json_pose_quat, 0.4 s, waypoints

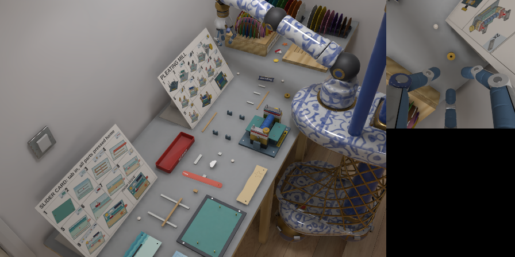R 686 -151 167, -2 0 -100, 97 24 -2, 39, tips 0 -28 147, 24 14 146, -24 14 147. Base. Camera -139 1261 1290, 42 -54 -73, -84 -53 -9
{"arm": {"position": [0.686, -0.151, 0.167], "rotation": [0.006, -0.614, -0.789, 0.006], "gripper": 0.039, "thumb": [0.000, -0.028, 0.147], "index": [0.024, 0.014, 0.146], "middle": [-0.024, 0.014, 0.147]}, "base": [0.000, 0.000, 0.000]}

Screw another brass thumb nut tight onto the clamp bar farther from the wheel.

{"arm": {"position": [0.690, -0.156, 0.016], "rotation": [0.000, -0.603, -0.798, 0.002], "thumb": [0.000, -0.027, 0.146], "index": [0.024, 0.014, 0.147], "middle": [-0.023, 0.014, 0.147]}}
